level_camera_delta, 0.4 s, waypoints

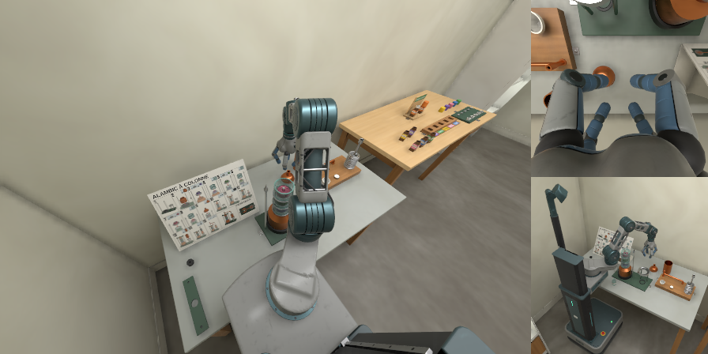R 107 632 665, 0 100 -1, -97 0 25, 55, tips 0 -37 157, 37 0 157, 0 37 157, -37 0 157. Base. Camera 836, 0 75 67, 100 0 0

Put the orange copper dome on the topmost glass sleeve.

R531588562501500500501t500500500i500500500m500500500r500500500
